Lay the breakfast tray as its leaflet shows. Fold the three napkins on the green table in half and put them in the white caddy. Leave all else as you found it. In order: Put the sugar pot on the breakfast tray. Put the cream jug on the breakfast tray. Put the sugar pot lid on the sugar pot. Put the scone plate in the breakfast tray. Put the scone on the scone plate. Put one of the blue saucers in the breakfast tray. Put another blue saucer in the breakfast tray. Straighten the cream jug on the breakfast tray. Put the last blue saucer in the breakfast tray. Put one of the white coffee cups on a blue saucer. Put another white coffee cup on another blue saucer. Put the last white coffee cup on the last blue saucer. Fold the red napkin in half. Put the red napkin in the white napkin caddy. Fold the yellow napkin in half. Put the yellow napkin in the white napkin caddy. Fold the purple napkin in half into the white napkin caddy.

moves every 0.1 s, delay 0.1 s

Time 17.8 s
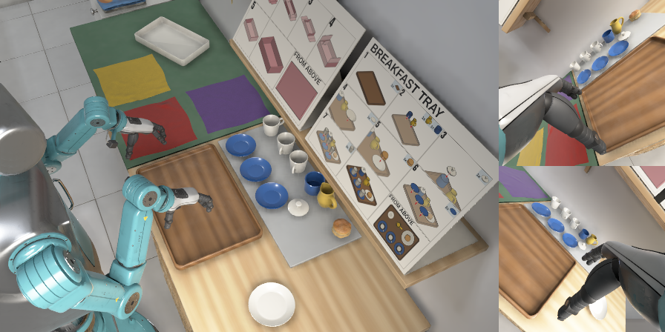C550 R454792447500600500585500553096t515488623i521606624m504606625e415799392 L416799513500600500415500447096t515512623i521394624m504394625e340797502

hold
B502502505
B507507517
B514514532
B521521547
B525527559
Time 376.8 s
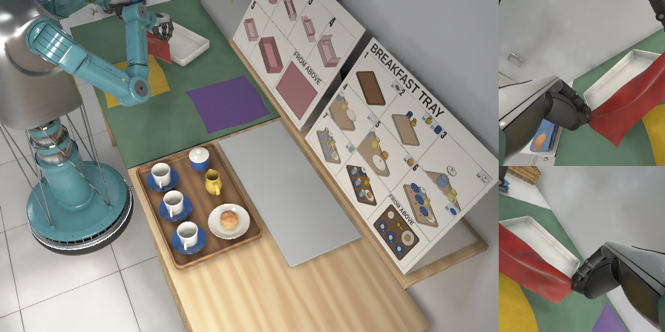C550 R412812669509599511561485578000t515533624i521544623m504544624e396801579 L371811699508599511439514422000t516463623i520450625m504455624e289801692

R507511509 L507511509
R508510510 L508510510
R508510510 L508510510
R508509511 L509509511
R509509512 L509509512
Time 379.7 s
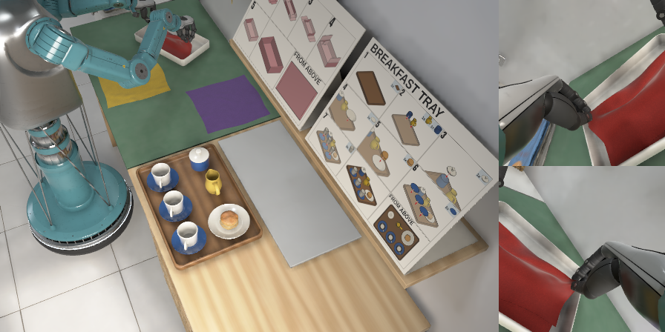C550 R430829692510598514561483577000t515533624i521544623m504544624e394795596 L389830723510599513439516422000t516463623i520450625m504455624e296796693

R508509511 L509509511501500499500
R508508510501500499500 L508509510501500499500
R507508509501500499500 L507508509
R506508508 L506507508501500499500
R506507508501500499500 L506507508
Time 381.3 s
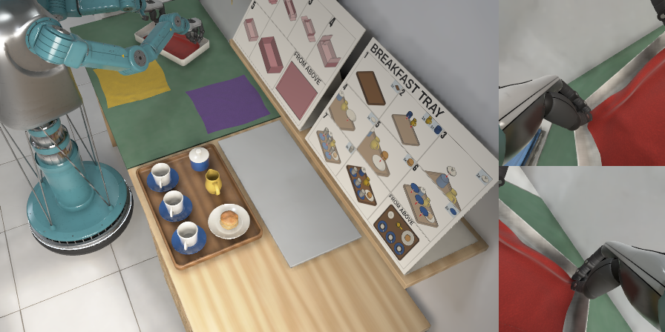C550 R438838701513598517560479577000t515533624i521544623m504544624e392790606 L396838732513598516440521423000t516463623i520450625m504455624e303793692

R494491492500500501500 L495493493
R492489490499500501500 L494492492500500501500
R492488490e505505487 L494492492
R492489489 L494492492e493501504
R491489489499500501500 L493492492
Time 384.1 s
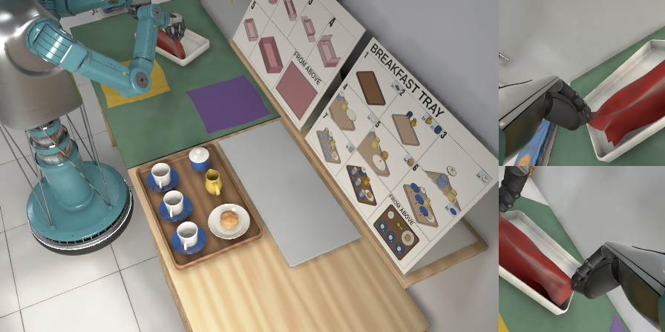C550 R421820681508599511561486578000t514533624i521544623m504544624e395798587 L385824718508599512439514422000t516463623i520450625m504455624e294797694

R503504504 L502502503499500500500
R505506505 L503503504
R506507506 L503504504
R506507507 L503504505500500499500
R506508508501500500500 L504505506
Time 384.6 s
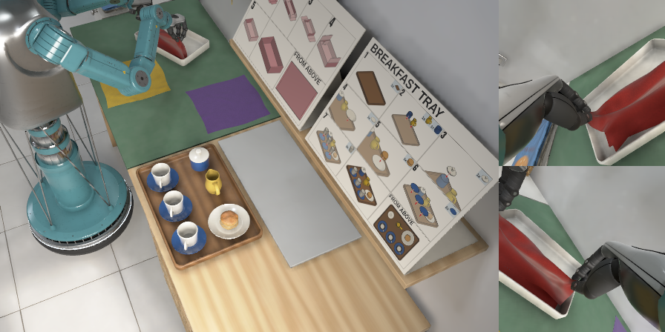C550 R423821682508599511561486578000t515533624i521544623m504544624e395798589 L386825719508599511439514422000t516463623i520450625m504455624e295796694

R506509508501500499500 L504506506
R506509508501500499500 L505507506501500499500
R507509508 L505507506
R507509509 L505508506
R507509509501500499500 L505507506
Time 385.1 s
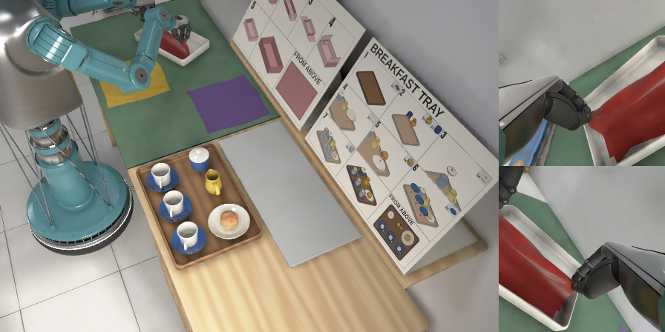C550 R427826687509599512561485578000t514533624i521544623m504544624e395797592 L389828722510599512439515422000t516463623i520450625m504455624e296796694

R506510508 L505508506501500499500
R506510507501500499500 L504508507
R506510508502500499500 L505509507502500499500
R507509508 L505508507
R506510508501500499500 L505508506501500499500
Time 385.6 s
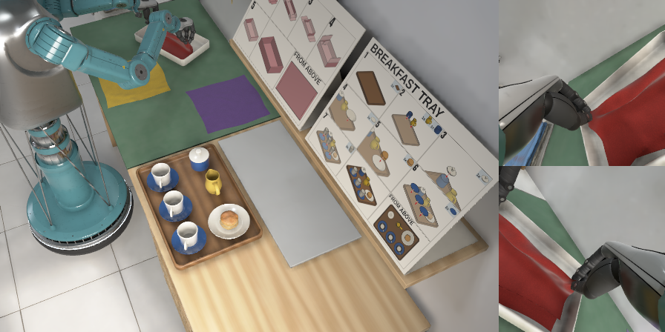C550 R430831691510599514561483578000t515533624i521544623m504544624e394796595 L391833726511599513439517422000t516463623i520450625m504455624e298795693

R506510507501500499500 L505508506501500499500
R505510507501500499500 L505508506502500499500
R505508506502500499500 L505507506502500499500
R505508506 L504507505501500498500
R505508506501500499500 L504507505
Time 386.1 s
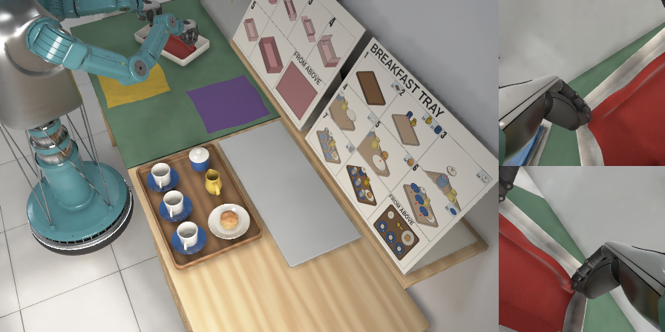C550 R433836695512598515561481577000t514533624i521544623m504544624e393795599 L394836729512598515440519423000t516463623i520450625m504455624e300795692

R505507506501500498500 L504507505501500499500
R504507505 L504506505502500499500
R503506504501500499500 L503505503
R502504503 L502504503
R501502502501500500500
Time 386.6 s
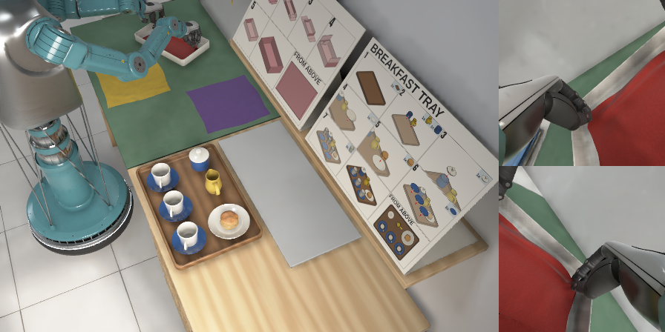C550 R435840698514598517560478577000t514533624i521544623m504544624e392793602 L396840732514598517440522423000t516463623i520450625m504455624e302794691

hold
hold
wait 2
L500501500
R501501500499500501500 L500501500499500501500
R501503500497500502500 L501502501497500502500
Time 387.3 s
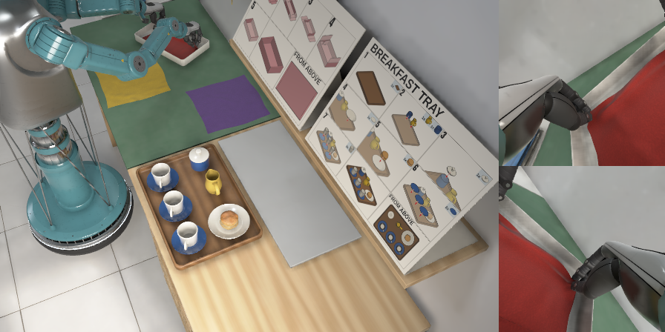C550 R436840699514597518560477577000t514533624i521544623m504544624e392793602 L396841732514597517440522423000t516463623i520450625m504455624e302794691

R501504501496500502500 L502502501497500503500
R500505501496500503500 L501503501497500503500
R500503500497500503500 L501503501497500502500
R499502499498500502500 L500502502498500502500
R499502498 L501501501
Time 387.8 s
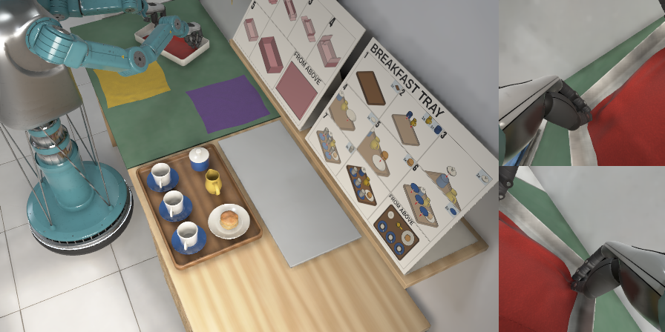C550 R436842699509599512561484578000t514533624i521544623m504544624e392790606 L396842732510599512439516422000t516463623i520450625m504455624e305792691

R498501497499500500500 L501501500
R497501496 L500501500499500500500
R497500497 L500501500
R498500497 L500501500500500500500
R498500497
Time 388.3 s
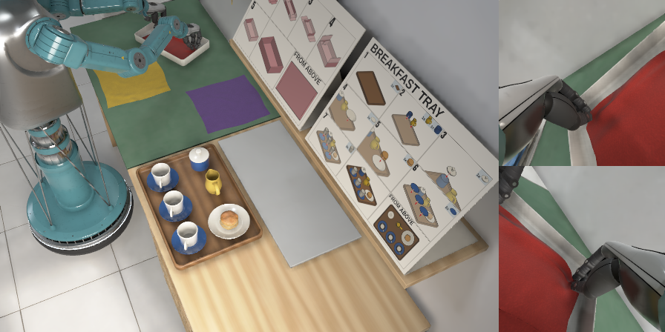C550 R435843697509599511561486578000t514533624i521544623m504544624e392791604 L397842733509599511439514422000t516463623i520450625m504455624e306791691

R497501496
R497500497
R497501497
R497500497
R497500496 L501501500
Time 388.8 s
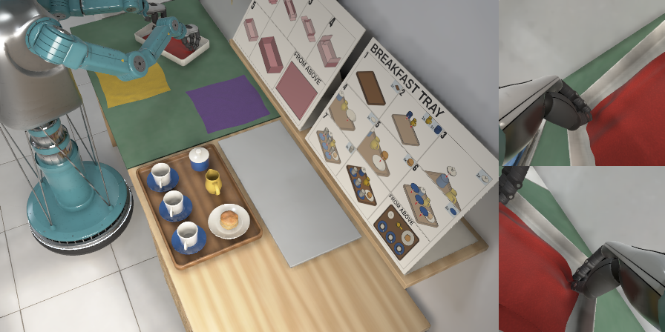C550 R433843696509599511561486578000t514533624i521544623m504544624e392793602 L397843732509599511439514422000t516463623i520450625m504455624e306791691

R498500497
R499501498
hold
R499500500
hold
hold
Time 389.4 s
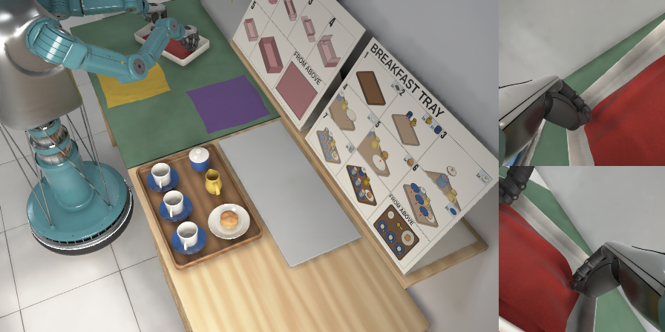C550 R432843694509599511561486578000t514533624i521544623m504544624e391794601 L397843732509599511439514422000t516463623i520450625m504455624e307791691

hold
Rt502513496i499495497m500500499 Lt500489496i500508497m500501499
Rt501506498i500506501m500509501 Lt500498499i501498500m500492501
Rt501497500i500518502m500520502 Lt499508501i501486501m500483501
Rt501493501i500516501m500516501 L500499500t499511501i501484500m500479502
Rt500491502i500518501m500515501 Lt499511501i500485500m500485500
Ri500510500 Li500493500m500491500
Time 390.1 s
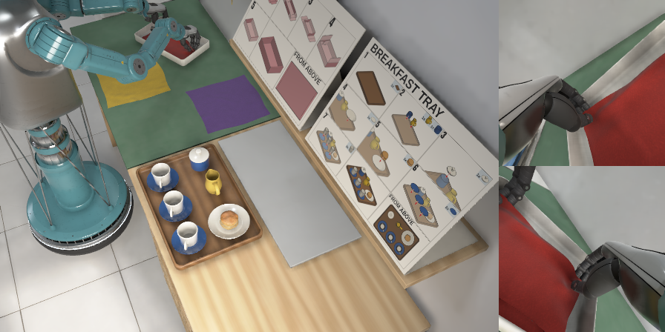C550 R432843694509599511561486578012t515532624i521558625m504560625e391794601 L397843732509599511439514422013t516468624i521439626m504441625e307791691

Rt500498500i500505500 Lm500495500
Ri500501500
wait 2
R501500500 Lm499498500
R501499501
R501499501
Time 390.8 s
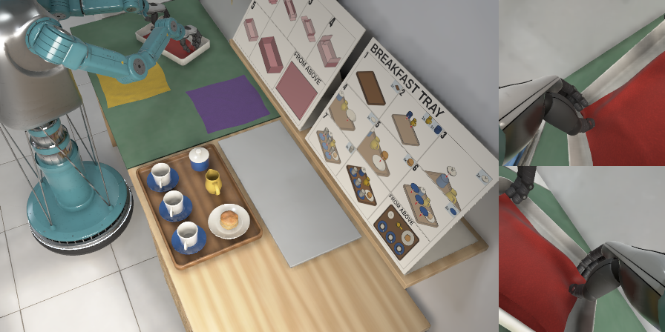C550 R432843694509599511561486578026t515527624i521567625m504567626e391794601 L397843732509599511439514422027t515474624i521432626m504432625e307791691

L500499501
R501499501500500501500 L499498501m500499501
R502497502 L500497501m500500501
R502495503 L500496500
R503495503 L500494500m501501500
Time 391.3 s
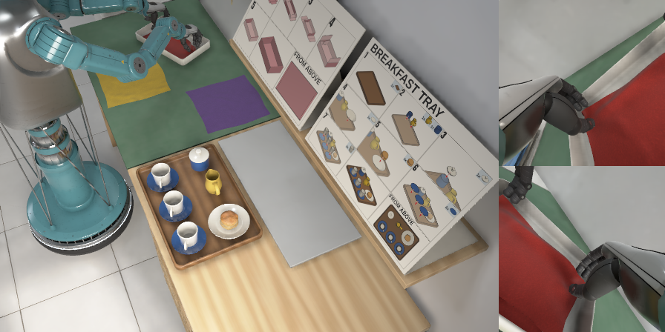C550 R433842695508599511561486578026t515527624i521567625m504567626e392794601 L397842733509599511439514422028t515474624i521432626m504431626e306791691

R503494504 L500493500m501501499
R503493504 L500493500
R503491503 L500492500m500501500
R502489502 L499490500499500501500e498496506
R502486501 L499487499
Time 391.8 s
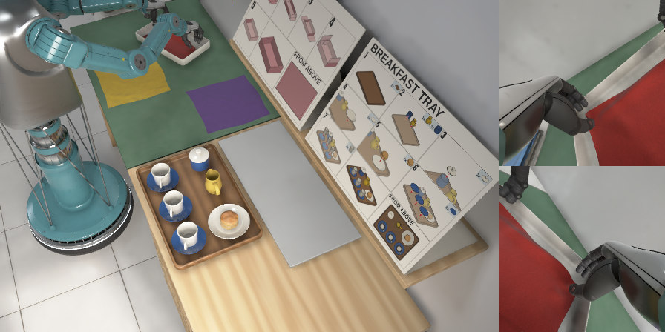C550 R434839697508599511561486578026t515527624i521567625m504567626e393791603 L397838733509599511439514422027t515474624i521432626m504432625e306791692

R501485501e507494500 L498485499
R501486500499500501500e507494500 L499486498499500500500
R500489500 L499489498
R500492500 L498494499
L499497500
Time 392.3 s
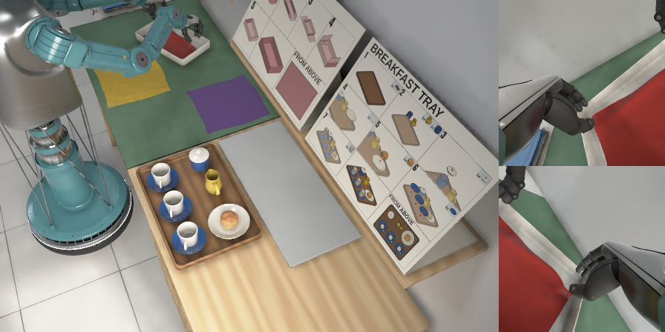C550 R435832697507599510561488578026t515527624i521567625m504567626e395789603 L396832732508599510439513422027t515474624i521432626m504433626e305789695

hold
hold
hold
hold
R496500495499501500500t500497500i500503500m500503500 L498499495500501501500t500503500i500497500m500497500
R491499488499502500500t500491500i500508500m500508500 L495499490499502501500t500508500i500492500m500491500
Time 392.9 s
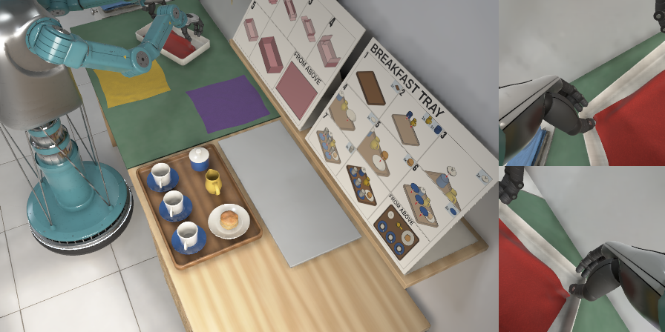C550 R435831697507599510561488578026t515527624i521567625m504567626e395789603 L396831732508599510439513422027t515474624i521432626m504433626e305789695

R483497478499504501500t500487500i500512500m500512500 L490498481499504501500t500512500i500488500m500487500
R477496470499506501500 L485496474499505501500m500490500
R473496466498507501500 L482496468498506502500
R472496463497507502500 L481496466498507502500
R472497462497508502500 L480496465498507502500
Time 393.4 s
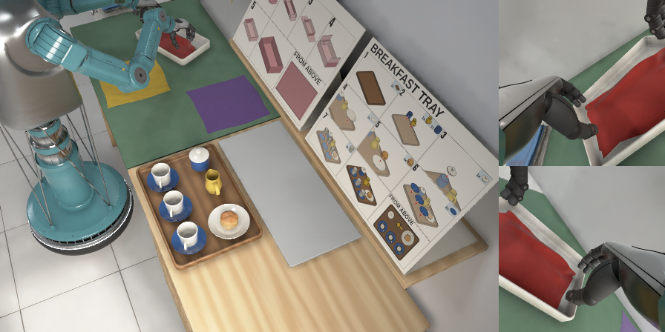C550 R424829683507599507568490572051t515514624i521580625m504580626e393798593 L389829719506600507432509427051t515486624i521420626m504420626e298794695

R472499462498508502500 L480497465498507502500e481509500
R472502461498508502500 L481500466498508502500
R473504460498508502500e490513471 L482503467498509502500
R474505460498508502500 L481506468498509502500
R475506460498508501500 L482506468499509502500
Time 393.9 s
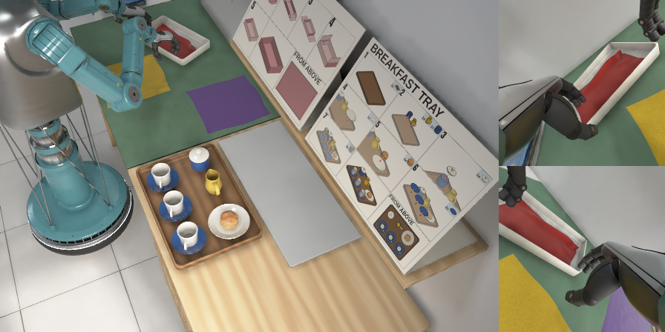C550 R410829663505600504578494562052t515513624i521580625m504580626e388806578 L379829702505600504422506437052t515486624i521420626m504419626e288800694

R474506460498508501500 L482506469499509502500
R474507459498508502500 L482507468499509502500
R474507460499508502500 L482507469499508502500
R475507461499508501500e485504469 L483507471499508502500
R477507464498507501500 L485508475499507501500
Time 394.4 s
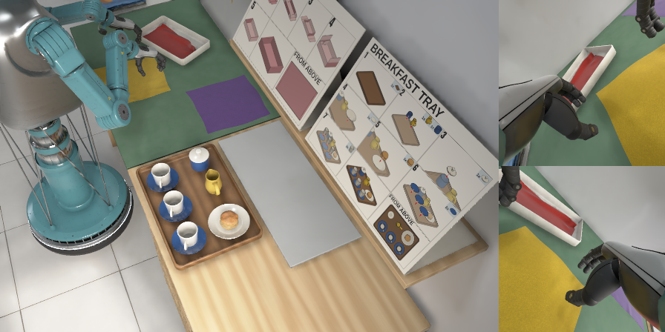C550 R397832642503600502586496551052t515513624i521580625m504580626e380811562 L370833685502600502413503450052t515486624i521420626m504419626e280804691

R480508468498506501500 L487510479499506501500
R484510476499504501500 L491511484499504501500e492503498
R488511482499503501500 L493512488499502501500e494502499
R491512487499502501500 L495512491499502501500
R492512489499502501500 L496511493
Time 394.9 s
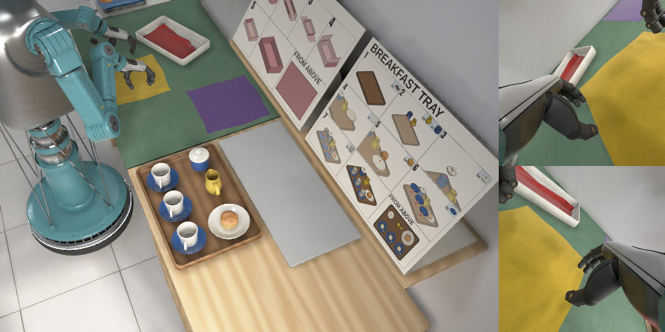C550 R388837629501600501590499543052t515513624i521580625m504580626e373812549 L364838676501600500410501457052t515486624i521420626m504419626e275806689

R494511491 L497510496
R497510494500501500500 L498509498
R498510497 L499507499
R499508499 L500506500
R500506500 L500505500
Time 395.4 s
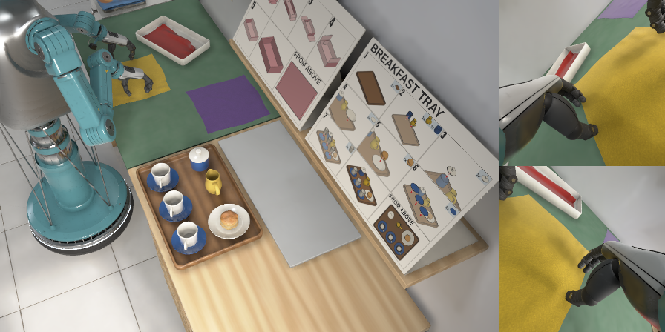C550 R386843625501600500591499542052t515513624i521580625m504580626e370811544 L363842674500600500409500458052t515486624i521420626m504419626e272807688

R500504500 L500503500
hold
hold
hold
R502501499 L501501500500501500500
R504502498 L504504498
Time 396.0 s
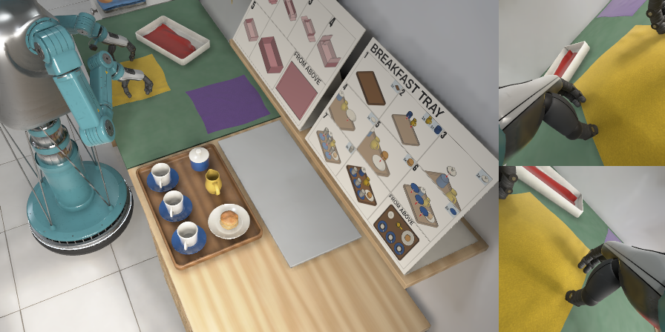C550 R386844625501600500591499542052t515513624i521580625m504580626e370811543 L363844674500600500409500458052t515486624i521420626m504419626e272808687

R504503498 L504505498
R503503499 L502504499
R501503500 L500503499
R500503500 L500503499
R500503500 L500503500
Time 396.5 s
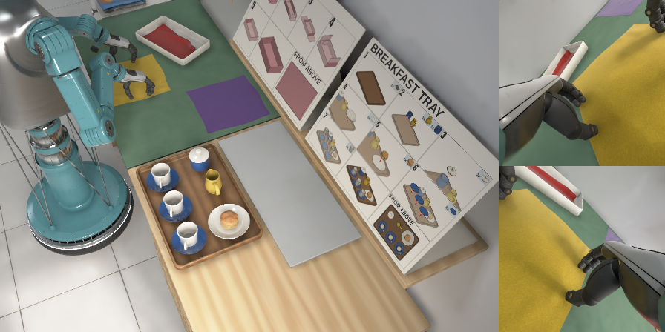C550 R387845625501600500591499542052t515513624i521580625m504580626e371811542 L364845674500600500409500459052t515486624i521420626m504419625e273808687

R500503500 L500503500500500500500
R500503500500500501500
Rm501501500
Li500499500
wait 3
Rt500504500i500497500m500498500 Lt500497500i500502500m500503500
R499502500t500506500i500495500m500495500 Lt500495500i500505500m500505500
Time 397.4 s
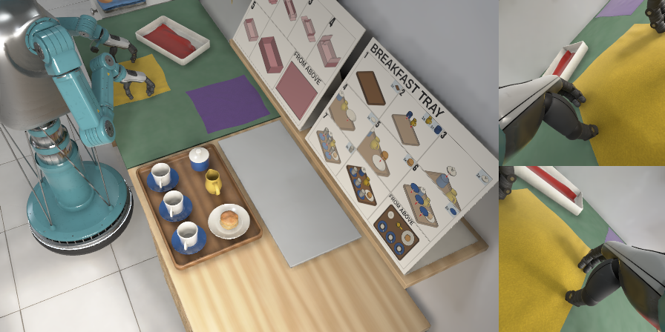C550 R387846625500600500591500542052t515513624i521580625m504580625e371811542 L364846674501600500409501459052t515487624i521420625m504420625e273808687

hold
Ri500495500 Lt500495500i500505500m500505500
Rt500505500i500495500m500495500 Lt500495500i500505500m500505500
R500503500m500495500 Li500506500m500505500
Rt500505500i500496500m500495500 Lt500495500i500506500m500505500
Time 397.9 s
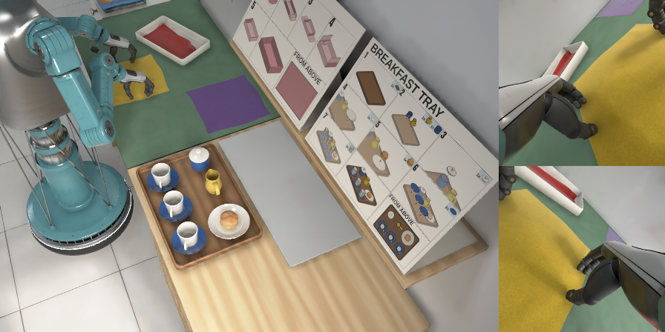C550 R387846625500600500591500542044t515515624i521573625m504575625e371811542 L364845674501600500409501459044t515484624i521425626m504425625e273808687

Rt500501500i500495500m500495500 Lt500495500i500506500m500505500
Rm500495500 Lt500495500i500507500m500505500
R500502500i500495500m500495500 Lt500495500i500502499m500505500
Ri500495500m500495500 Lt500495500m500505500
Ri500495500m500495500 Lt500495500m500505500
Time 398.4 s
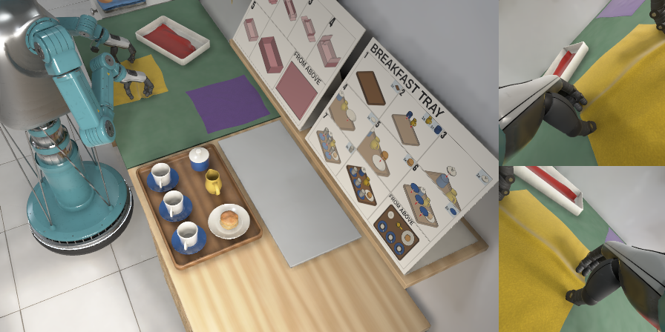C550 R387845625500600500591500542040t515514624i521567625m504571625e371811542 L365845674501600500409501459034t515479625i521428626m504433625e273808687

R499503499i500495500m500495500 Lt500495500m500505500
Ri500494500m500494500 L500503500t500494500m500506500
Ri500494500m500494500 Lm500506499
Ri500498499m500494500 Lt501493499m500506499
Rm500494500 L500502501t501497499m500506499
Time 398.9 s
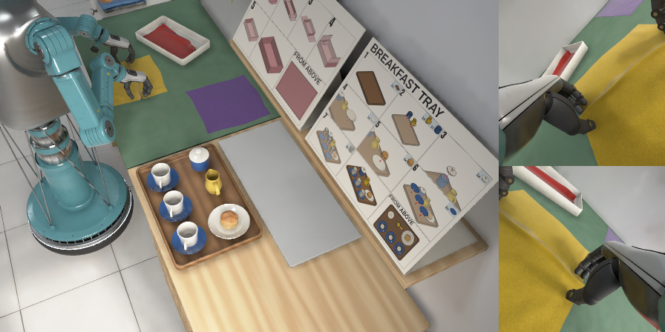C550 R387845625501600501591499542033t515515624i521563627m504563626e371811542 L364845673500600500409500459028t514477625i521428625m504440625e273808687

Rm500494500 L500502501m500505500
Rt500503500m500499500 Lm500504500
Rt501509499i500496499m500497498 Lm500504500
R498503499t501515498i499492498m500495498 L500502500t500498500m500505500
Rt501518497i499489497m500493497 Lm500505500
